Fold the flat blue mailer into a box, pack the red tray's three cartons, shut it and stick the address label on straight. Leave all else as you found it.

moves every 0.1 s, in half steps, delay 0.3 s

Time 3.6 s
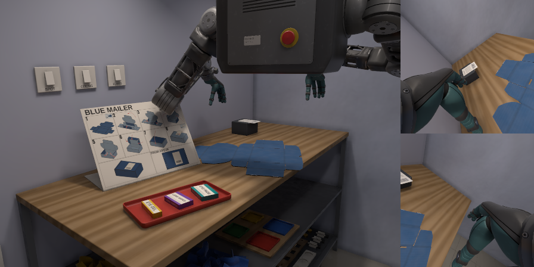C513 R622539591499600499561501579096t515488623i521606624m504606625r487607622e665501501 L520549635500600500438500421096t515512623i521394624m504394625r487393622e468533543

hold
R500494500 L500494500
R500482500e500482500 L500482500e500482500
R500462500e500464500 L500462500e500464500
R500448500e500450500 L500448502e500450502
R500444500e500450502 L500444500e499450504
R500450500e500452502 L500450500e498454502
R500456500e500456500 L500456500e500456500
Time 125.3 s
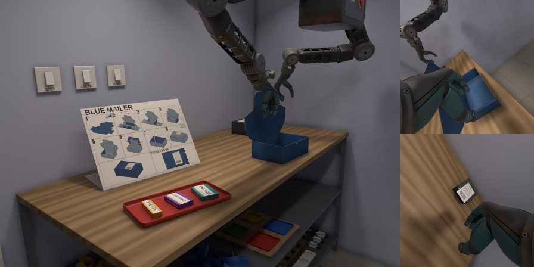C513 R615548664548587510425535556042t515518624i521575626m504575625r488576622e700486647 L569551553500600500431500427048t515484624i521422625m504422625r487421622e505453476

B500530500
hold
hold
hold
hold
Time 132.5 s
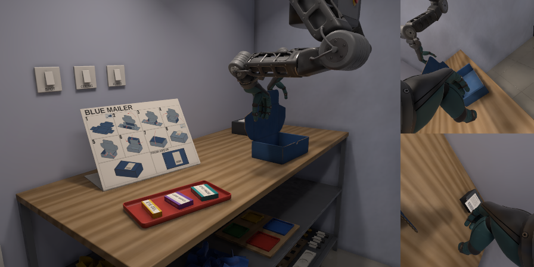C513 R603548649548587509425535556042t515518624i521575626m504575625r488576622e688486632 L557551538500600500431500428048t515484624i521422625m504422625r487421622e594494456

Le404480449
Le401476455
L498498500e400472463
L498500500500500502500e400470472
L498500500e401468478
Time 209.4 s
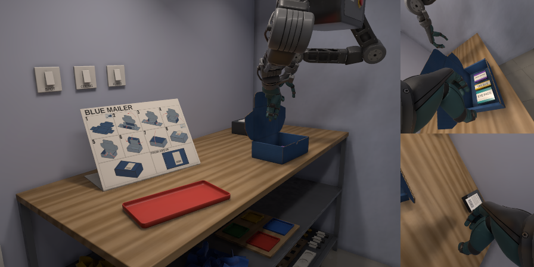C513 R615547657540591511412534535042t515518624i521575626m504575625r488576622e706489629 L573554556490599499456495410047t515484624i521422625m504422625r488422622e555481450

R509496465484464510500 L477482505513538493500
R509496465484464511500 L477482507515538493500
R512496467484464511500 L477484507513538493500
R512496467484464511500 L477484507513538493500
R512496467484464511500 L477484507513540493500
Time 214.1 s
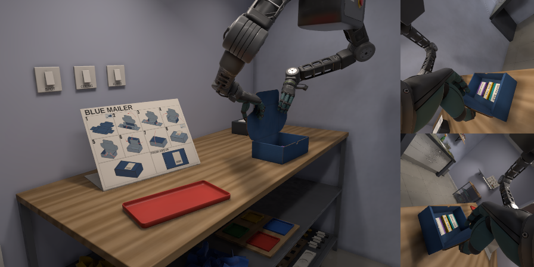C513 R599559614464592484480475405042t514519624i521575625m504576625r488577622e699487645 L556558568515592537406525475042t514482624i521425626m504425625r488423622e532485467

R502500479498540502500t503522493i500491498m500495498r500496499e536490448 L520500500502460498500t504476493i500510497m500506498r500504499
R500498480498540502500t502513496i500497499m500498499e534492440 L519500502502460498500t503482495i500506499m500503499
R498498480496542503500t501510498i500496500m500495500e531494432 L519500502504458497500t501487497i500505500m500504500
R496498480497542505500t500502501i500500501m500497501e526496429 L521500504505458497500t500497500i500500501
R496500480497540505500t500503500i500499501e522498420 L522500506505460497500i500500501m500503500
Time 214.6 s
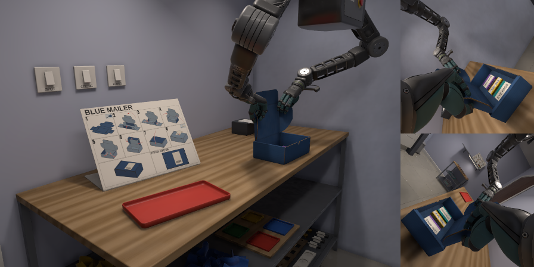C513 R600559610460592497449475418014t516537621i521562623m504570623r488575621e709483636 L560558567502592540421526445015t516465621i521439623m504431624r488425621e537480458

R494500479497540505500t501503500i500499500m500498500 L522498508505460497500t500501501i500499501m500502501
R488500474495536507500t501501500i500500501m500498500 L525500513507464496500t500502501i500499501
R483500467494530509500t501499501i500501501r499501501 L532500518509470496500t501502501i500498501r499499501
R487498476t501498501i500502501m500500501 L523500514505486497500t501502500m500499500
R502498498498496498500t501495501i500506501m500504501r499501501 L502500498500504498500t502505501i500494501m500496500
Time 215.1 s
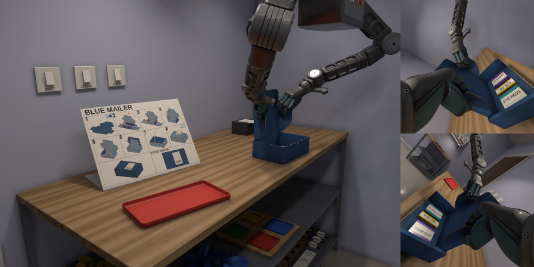C513 R599559607458590509424471441011t514537622i521560624m504566624r488572621e716482618 L564558568490590542445530422011t514464622i521440624m504435624r488428621e546479452

R513494522498480492500t502488501i500512501m500509501r500503500 L476494484493520497500t502511501i500488501m500491501r500497500
R518486539496472489500t502487500i500513500m500509500r500503500 L461486480489528496500t501512501i500487501m500491501
R522468538492474489500t502488500 L460466476488524492500t501511500m500494500
R526446529490486490500t501493500r500502500e515460562 L472444471490514490500r500499500
R527438523485494489500t500491500i500508500m500509500r500509500e519456543 L478436472489506484500t500509500i500492500m500492500r500492500
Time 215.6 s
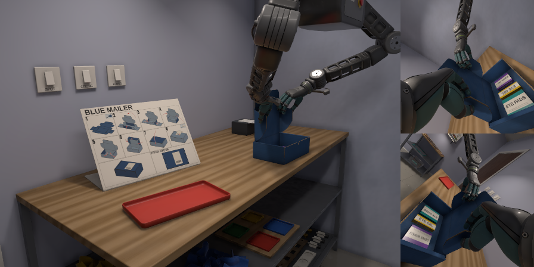C513 R600558606458591507424469443030t514525624i521570626m504571625r488574621e716482614 L565557568492590542447532421031t515475624i521430626m504429625r487426622e549480451

R526446527481496486500t500487500i500514500m500515500r500515500e513462542 L474446475488504480500t500513500i500486499m500485500r500486500
R514464538474498485500r500512500e498478551 L463464487486502474500
R503484542470500484500t500493500i500507500e485498546 L458484496487500468500
R494502538467504487500r500501500 L462500506489494466500i500498500
R485510534465510489500 L468508515490490463500
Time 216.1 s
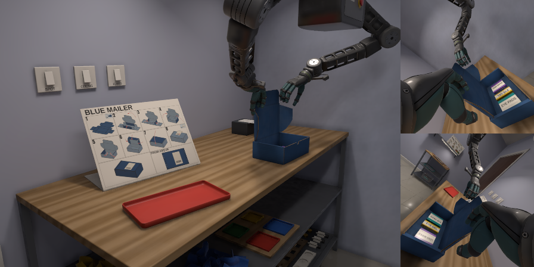C513 R606546613468594491427469439062t515509624i521585625m504586625r488587622e719473630 L557545561507594533443531424062t515491624i521415626m504415625r487414622e531464451

R479512525465514489500 L473512520492486463500
R475514519465516491500 L478514523493484465500
R475514517466518493500 L480514523493482467500
R477514517468518492500 L482514522493482469500
R482512514476514493500 L485510517495486475500
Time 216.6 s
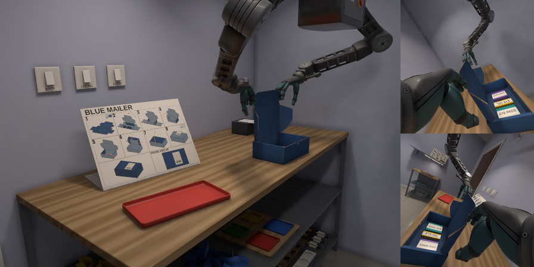C513 R604546620476591466419462455070t515504624i521589625m504590625r488590622e714477636 L550546563534590526459539418070t515496624i521411625m504410625r487411621e531469454

R489508508485508497500 L492506510497492484500
R496502503494504499500 L496504503
R500502500 L500502500500498498500
L500500502
hold
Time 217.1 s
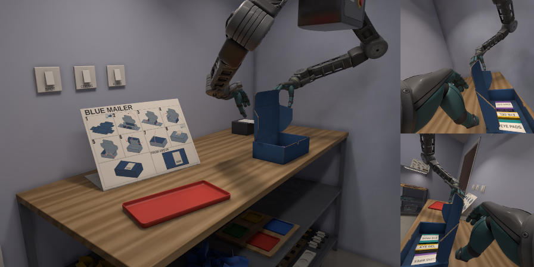C513 R599549623475583450413458473070t515504624i521589625m504590625r488590622e709484635 L547548567549583527477542412070t515496624i521411625m504410625r487411621e533477458

hold
R481508479497502496500 L522506518500498498500
R465516458493504495500 L542514536497494495500
R460518445489508496500 L556516542498490490500
R471514447487510499500 L551512530500488488500
R486510450484508501500 L552508516503490483500
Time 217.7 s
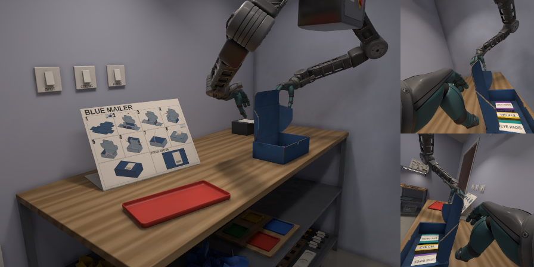C513 R598550622475583449413458474070t515504624i521589625m504590625r488590622e708485634 L548549568550582527478542412070t515496624i521411625m504410625r487411621e534478458

R498506451482504504500 L548506506505496483500
R505506454485496505500 L547506500505504487500
R509510453491488506500t500502500 L546510495506512491500
R515518456501482506500t501503500 L544518487506518501500t501497501e506510509
R526524458508480507500 L544526477504520507500
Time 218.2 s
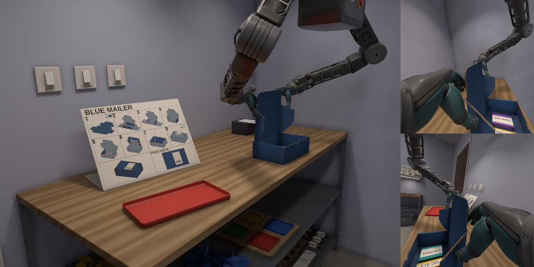C513 R592552609473576441411457484072t515503624i521589625m504590625r488590622e705491628 L562551575557576531490544411072t515497624i521411625m504410625r487411621e540486461

R532530459513480505500t501504500 L545530470502520512500t501495501
R534532458515482503500t502504501 L544532468503520514500t502495501
R531536463518488500500t502504501 L541536471502512518500
R528542468523494501500 L536542474501506522500t502496500
R529548472523498503500 L531546473501502524500t501498500i500501500r500503500
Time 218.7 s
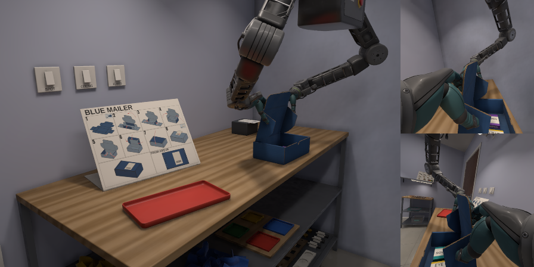C513 R597557598478576439416453472072t514503624i521590625m504590625r488590622e704492625 L572555571560576526477547415072t514498624i521411625m504410625r487411621e542488462

R528548476522498506500 L525548474505502523500t500495500i500504500m500502500r500506500
R523544483526492505500 L518544480503508526500t500492500i500506500m500503500
R518538486529486500500t501503500i500498500 L515538485498514529500t500493500i500504500m500502500
R510532490533484493500 L511530492490516533500i500505500m500502500r500503500
R506528491534484489500i500497501 L511526494487516533500t500497500i500503500
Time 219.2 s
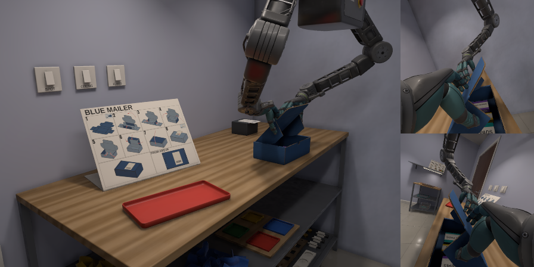C513 R604567591480585452419457459071t515504625i521591625m504590625r488590622e707491621 L580566564547585524464543417071t516497624i521411625m504411625r488413621e546488460

R503524487538484488500i500497501 L512522498485516536500t500498500
R503522487538486486500t500501500i500497501 L514522499483514538500t500499500i500501500
R501522485540490486500t499498500 L514522499483512538500t499501500i500496500m500497500r500492500
R502522489538492488500i500498500 L512520500485508536500
R501516494527494492500t499498500i500498500 L506512499489504525500t499501500
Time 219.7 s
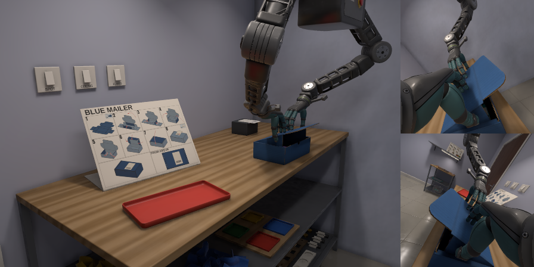C513 R607575588489596475425475439068t516507624i521590625m504590625r488590622e706491623 L583574561525596513444525421065t516495624i521415625m504414625r488418621e542488462

L500506500
L496502501
hold
hold
L492488493495486503500t500511500i500488500m500488500r500490500
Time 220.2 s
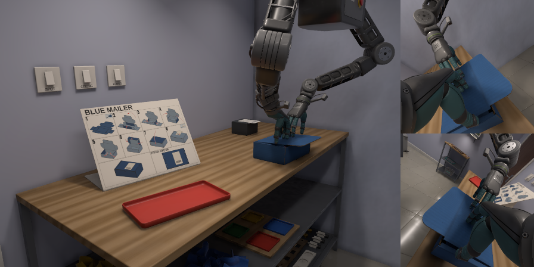C513 R608579587498600498428497431069t515505625i521589626m504590625r488590622e704494614 L584578561502600502436502423070t515496624i521411625m504411625r488411621e549493464

L486478491489472506500t501516499i500486500m500483500r500485500
L484476493488462509500r500488500
Ri501499500 L485482507489460506500i500494499r500493500
L490488522493458504500r500496500
L493492534495458503500e577524508
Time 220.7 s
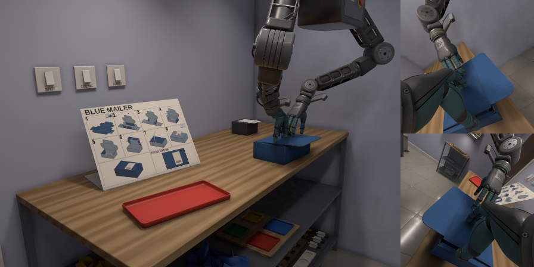C513 R608579587498600498428497431069t515505625i521589626m504590625r488590622e704494614 L582576559500600498443498418091t515506624i521400625m504400626r487401622e552492461

L494496540495458503500e584528519
L495496544496460501500e583528528
L493496544496460501500e580526532
L494496542496458501500
L494498542494458501500
